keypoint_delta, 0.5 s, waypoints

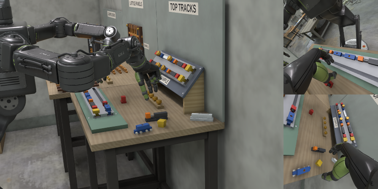R 7 375 1304, 24 97 -5, 29 -3 96, 74, tips 15 2 124, 24 89 126, 6 92 125, -10 40 66, -21 39 60. L -211 403 1682, 0 100 0, 42 0 91, 30, tips 15 -24 124, 24 -69 125, 7 -69 125, -10 -41 66, -22 -39 59. Base. Camera 516, -2 28 96, 100 6 0

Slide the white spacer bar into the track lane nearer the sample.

R602543531514499540489501459t500522500i500478500m500476500r500500500l500500500 L501500500502501505498501497t499500500i500500500m500500500l501500500 B500500500
